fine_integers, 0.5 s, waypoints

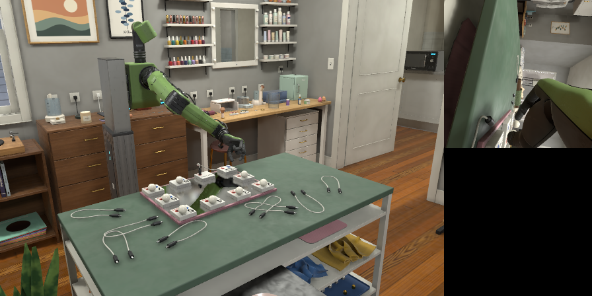R 263 -649 896, -50 -72 -49, 76 -63 14, 12, tips 15 28 124, 15 65 125, 6 44 74, -10 40 66. Base. Camera -532 -1949 1415, 46 84 -29, 87 -49 -2
26255,-64911,89576,21416,8993,-11546,1182,1490,2765,12440,1518,6491,12504,589,4402,7421,-999,4001,6609,0,0,0

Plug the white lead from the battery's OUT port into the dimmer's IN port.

26303,-64645,85764,22239,10015,-10758,476,1494,3359,12323,1533,6100,12415,579,4386,7413,-1002,4000,6618,11,0,5
